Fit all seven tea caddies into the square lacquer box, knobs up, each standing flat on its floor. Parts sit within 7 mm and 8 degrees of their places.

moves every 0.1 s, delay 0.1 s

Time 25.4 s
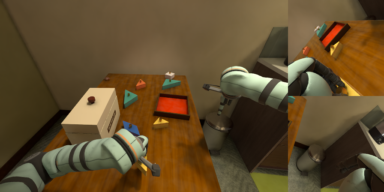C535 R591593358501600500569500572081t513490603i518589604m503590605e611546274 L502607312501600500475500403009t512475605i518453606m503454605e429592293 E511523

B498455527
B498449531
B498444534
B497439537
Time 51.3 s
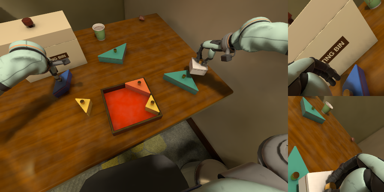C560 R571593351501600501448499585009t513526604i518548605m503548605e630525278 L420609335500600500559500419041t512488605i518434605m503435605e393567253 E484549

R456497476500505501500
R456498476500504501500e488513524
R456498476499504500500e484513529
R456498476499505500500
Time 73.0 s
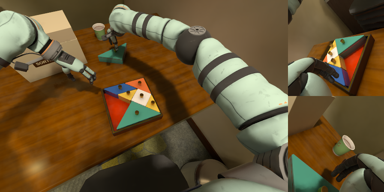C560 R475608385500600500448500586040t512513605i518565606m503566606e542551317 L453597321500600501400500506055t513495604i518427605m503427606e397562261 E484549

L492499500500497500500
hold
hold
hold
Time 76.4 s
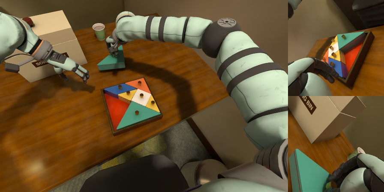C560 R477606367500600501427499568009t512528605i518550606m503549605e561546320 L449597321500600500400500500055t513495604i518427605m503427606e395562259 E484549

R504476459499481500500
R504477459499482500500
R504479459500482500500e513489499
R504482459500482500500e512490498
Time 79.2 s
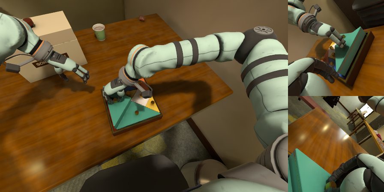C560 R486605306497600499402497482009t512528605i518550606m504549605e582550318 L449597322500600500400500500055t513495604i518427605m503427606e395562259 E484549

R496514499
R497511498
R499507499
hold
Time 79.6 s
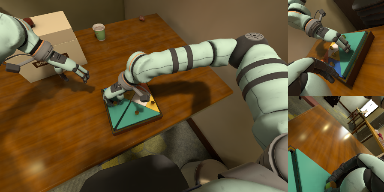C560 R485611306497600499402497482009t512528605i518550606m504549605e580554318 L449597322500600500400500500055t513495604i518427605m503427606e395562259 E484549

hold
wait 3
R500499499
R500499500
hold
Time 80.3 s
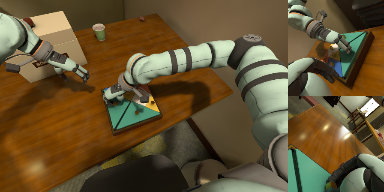C560 R485612306497600499402497482009t512528605i518550606m504549605e580555318 L449597322500600500400500500055t513495604i518427605m503427606e395562259 E484549

hold
R500499499
hold
Rt501505499i500496499m500499499
Rt501500500i500501500m500499500
R500498499t500499500m500501500
R500497499t500498500i500502500m500502500
R501494499t500498500i500502500m500503500
R501489499t500497500i500503500m500503500
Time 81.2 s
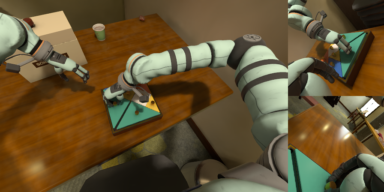C560 R485612306497600499402497482012t512526605i518551606m504550605e580555318 L449597322500600500400500500055t513495604i518427605m503427606e395562259 E484549

R504484502500501500500t500493499i500508499m500508500
R511478508500503499500t500489499i500512499m500513500
R521475515500507499500t500485499i500516499m500517500
R530474523500510499500t501485500i500515500m500516500
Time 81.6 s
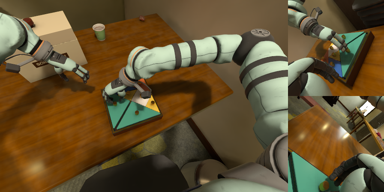C560 R487606308498600499401497484025t512520605i518558605m504557605e583550318 L449597322500600500400500500055t513495604i518427605m503427606e395562259 E484549

R537477529500513499500
R541484532500514499500
R543491534500514499500t500498500
R543496534500515500500e530489482
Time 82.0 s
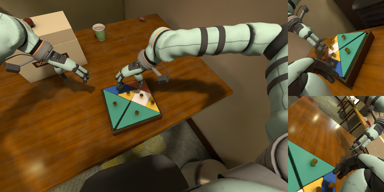C560 R502597320499600500400499503054t513506605i518573605m503573605e598541313 L449597322500600500400500500055t513495604i518427605m503427606e395562259 E484549

R543500535500515499500
R542500534500514499500
R540500532501514499500
R536500528501513499500
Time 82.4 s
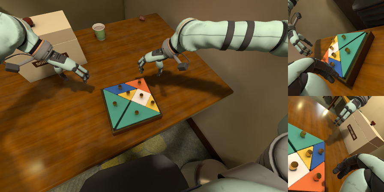C560 R521596336499600499403499524055t513505605i518573605m503573605e610537304 L449597322500600500400500500055t513495604i518427605m503427606e395562259 E484549

R528500522500510499500
R519499515500507499500
R511499508
R504499503501501500500
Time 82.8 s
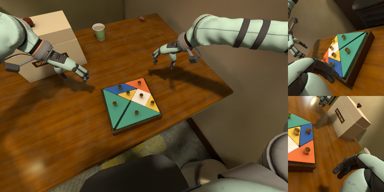C560 R533597346500600499408500539055t513505605i518573605m503573605e615536300 L448597322500600500400500500055t513495604i518427605m503427606e395562259 E484549

hold
hold
hold
hold
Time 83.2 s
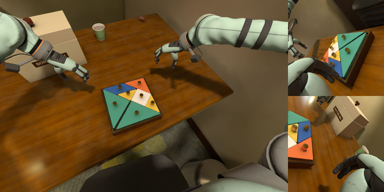C560 R534597347499600500408499540055t513505605i518573605m503573605e616536300 L449597322500600500400500500055t513495604i518427605m503427606e395562259 E484549

hold
R499498498
hold
hold
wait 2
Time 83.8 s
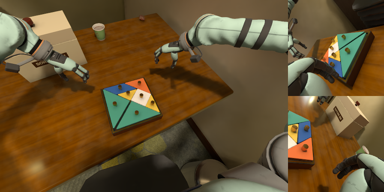C560 R534597347500600500408499540055t513505605i518573605m503573605e616536300 L449597322500600500400500500055t513495604i518427605m503427606e395562259 E484549

hold
hold
hold
hold
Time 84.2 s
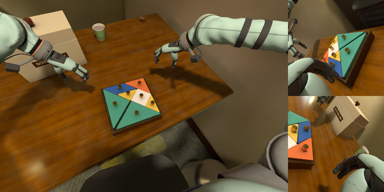C560 R534597347499600500408499540055t513505605i518573605m503573605e616536300 L449597322500600500400500500055t513495604i518427605m503427606e395562259 E484549

done
